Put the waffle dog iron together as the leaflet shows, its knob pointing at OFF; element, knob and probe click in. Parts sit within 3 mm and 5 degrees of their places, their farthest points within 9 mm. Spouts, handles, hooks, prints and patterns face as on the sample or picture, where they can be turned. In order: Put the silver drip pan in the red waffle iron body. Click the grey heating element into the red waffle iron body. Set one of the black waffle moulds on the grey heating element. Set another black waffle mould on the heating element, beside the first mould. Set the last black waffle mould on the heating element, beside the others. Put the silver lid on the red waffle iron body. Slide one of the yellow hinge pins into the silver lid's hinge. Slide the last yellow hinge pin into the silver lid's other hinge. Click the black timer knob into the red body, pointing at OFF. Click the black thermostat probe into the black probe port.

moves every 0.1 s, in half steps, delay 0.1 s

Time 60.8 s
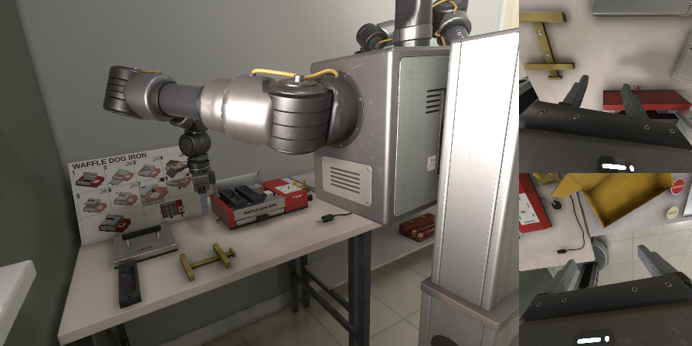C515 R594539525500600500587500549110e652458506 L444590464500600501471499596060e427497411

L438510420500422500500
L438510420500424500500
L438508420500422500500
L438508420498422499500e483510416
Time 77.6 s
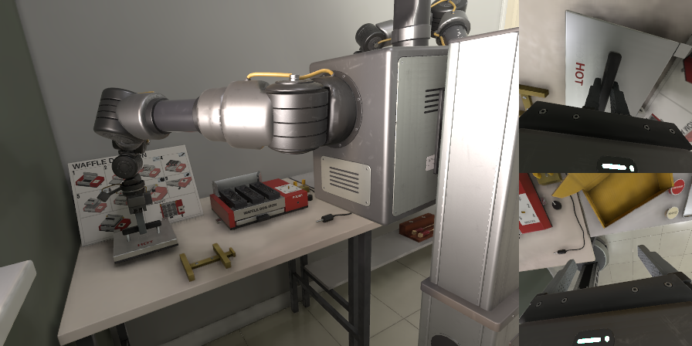C515 R594539525500600500587500549110e652458506 L396599457500600499456501590018e425506407

L557402533
L557406533e518436511
L559412534e523432515
L564424537e527436520
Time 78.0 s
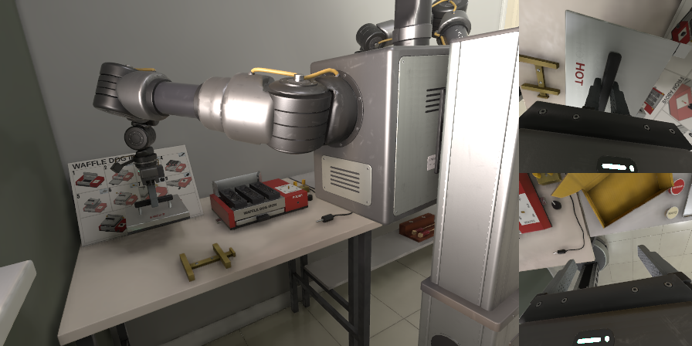C515 R594539525500600500587500549110e652458506 L408578465500600500456501590018e427493409

L573440542e530450527
L580460546e530468534
L587476550e531480538
L591490553e538480549
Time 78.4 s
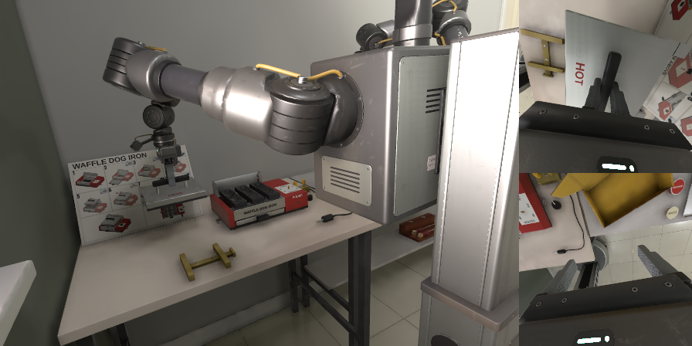C515 R594539525500600500587500549110e652458506 L421567472500600500456500590018e433483414

L595498555e541486552
L595500555e543494554
L596500555e546500557
L596500555e550504558
